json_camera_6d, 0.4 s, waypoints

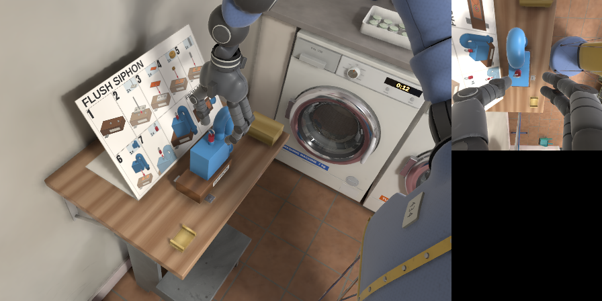R -16 -58 879, -8 66 75, 82 47 -33, 57, tips 0 -40 177, 15 39 178, -15 39 178. Camera 828, 8 -66 -75
{"arm": {"position": [-0.016, -0.058, 0.879], "rotation": [0.569, -0.588, 0.575, 0.818, 0.474, -0.326], "gripper": 0.057, "thumb": [0.000, -0.040, 0.177], "index": [0.015, 0.039, 0.178], "middle": [-0.015, 0.039, 0.178]}}

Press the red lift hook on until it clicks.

{"arm": {"position": [0.005, -0.051, 0.872], "rotation": [0.547, -0.599, 0.584, 0.833, 0.458, -0.311], "gripper": 0.060, "thumb": [0.000, -0.041, 0.176], "index": [0.015, 0.041, 0.178], "middle": [-0.015, 0.041, 0.178]}}
